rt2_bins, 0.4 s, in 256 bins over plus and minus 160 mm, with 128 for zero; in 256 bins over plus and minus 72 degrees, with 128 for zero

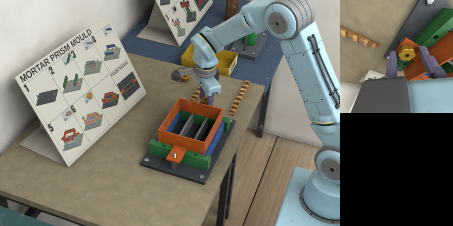R 510 -166 879, 0 1 -100, -69 72 0, 44. Camera 102 1130 1893, 29 -72 -63, -92 -39 2

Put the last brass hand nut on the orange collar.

0 142 113 160 128 129 142 98
